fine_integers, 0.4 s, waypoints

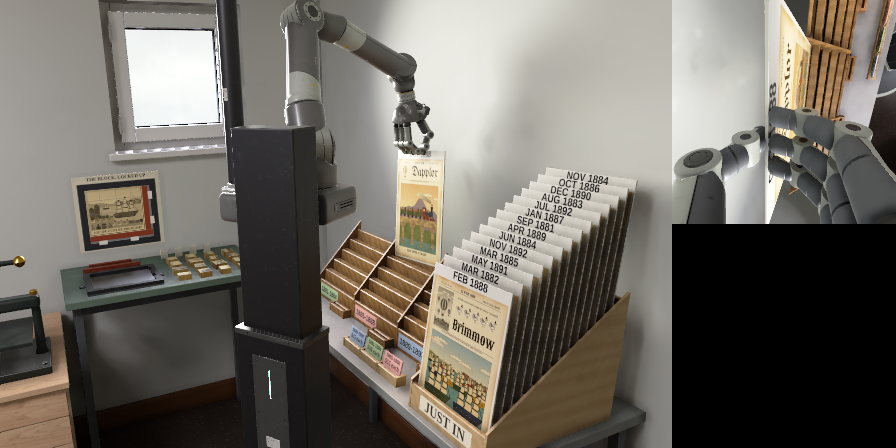R 566 -85 594, 11 -15 -98, -85 50 -17, 0, tips 0 -26 176, 30 -7 165, 0 -7 165, -30 -6 165. Base. Camera -1248 -909 820, 82 52 -23, 53 -85 -3
56581,-8462,59360,-15357,27037,-2824,0,0,-2642,17573,3034,-664,16460,0,-652,16490,-3034,-641,16523,0,0,0

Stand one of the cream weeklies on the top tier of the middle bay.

55776,-9500,56411,-15188,26842,-2612,0,0,141,16372,3034,-1924,15529,0,-1930,15526,-3034,-1933,15553,-3,0,1
